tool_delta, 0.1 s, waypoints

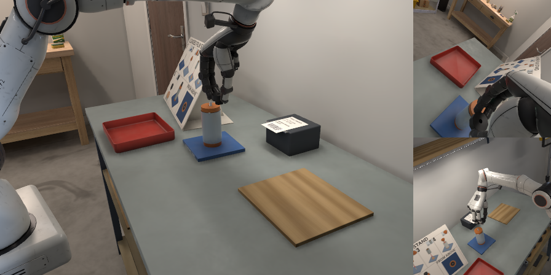R 19 262 882, 0 100 0, -52 0 85, 30, tips 22 41 176, 34 92 178, 9 92 178, -14 61 80, -31 59 73. Base. Camera 1271, -2 41 91, 100 6 0

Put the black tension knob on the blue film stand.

R494548488500501475486t502516496i498491497m500495498r499500500l501500501 B500501500
